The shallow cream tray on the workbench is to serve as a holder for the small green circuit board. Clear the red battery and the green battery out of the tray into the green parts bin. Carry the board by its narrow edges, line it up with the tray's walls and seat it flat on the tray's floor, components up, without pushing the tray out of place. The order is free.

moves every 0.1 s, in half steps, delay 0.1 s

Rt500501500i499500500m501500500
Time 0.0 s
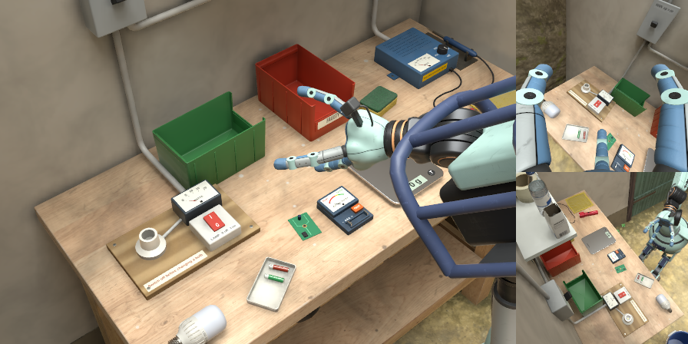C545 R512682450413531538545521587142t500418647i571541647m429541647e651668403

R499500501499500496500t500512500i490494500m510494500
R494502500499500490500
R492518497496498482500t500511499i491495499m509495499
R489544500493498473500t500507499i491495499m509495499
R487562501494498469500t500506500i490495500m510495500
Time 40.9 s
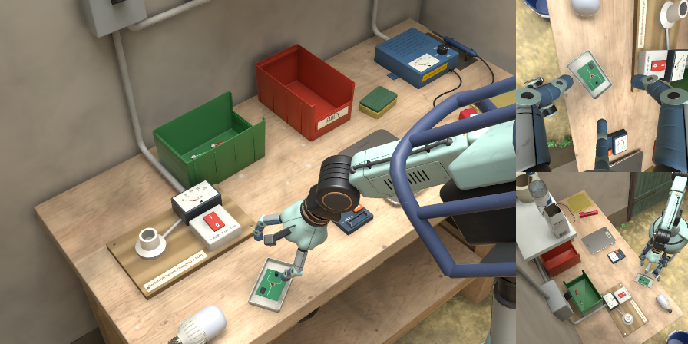C545 R503754449462591518494479598091t500446647i547527647m454527647e602659416

hold
hold
hold
hold
hold
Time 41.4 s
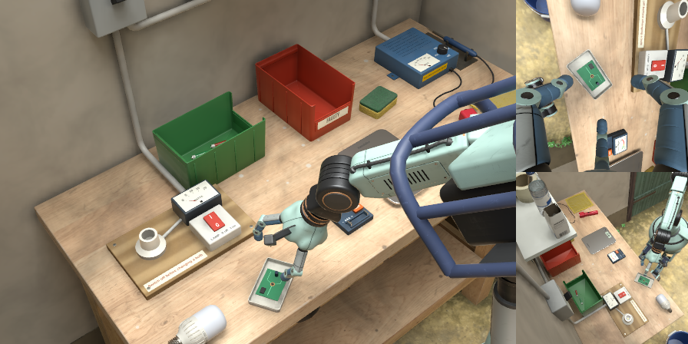C545 R503754449462591518494479598091t500446647i547527647m454527647e602659416

done
